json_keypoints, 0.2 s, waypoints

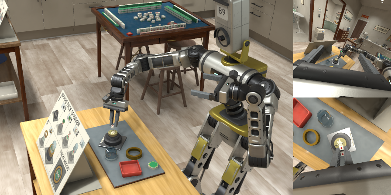R 527 -249 103, 24 17 -96, 57 -82 0, 12. L 399 172 467, 44 -90 -7, -89 -44 13, 110. Base. Camera 1347 1124 1155, -52 -70 -49, -81 58 3
{"right": {"points": [498.2, -269.2, 217.7, 518.3, -235.6, 103.1, 536.7, -262.3, 103.0]}, "left": {"points": [346.8, 279.3, 475.0, 341.7, 142.9, 475.4, 457.0, 200.5, 458.0]}, "base": [0.0, 0.0, 0.000]}

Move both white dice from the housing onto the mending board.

{"right": {"points": [453.1, -306.0, 194.4, 481.7, -280.8, 79.8, 490.6, -308.0, 79.6]}, "left": {"points": [346.7, 279.0, 475.1, 341.6, 142.7, 475.5, 456.8, 200.3, 458.1]}, "base": [-0.6, 0.0, 0.000]}
